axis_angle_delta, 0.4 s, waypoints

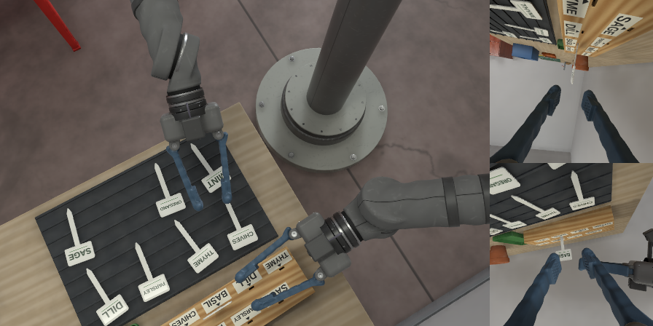R 662 56 134, 51 70 -49, -81 59 0, 35. L 738 210 142, 91 -32 -25, 33 94 0, 35. Camera 740 194 895, -21 -17 -96, -63 78 0

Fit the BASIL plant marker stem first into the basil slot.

done
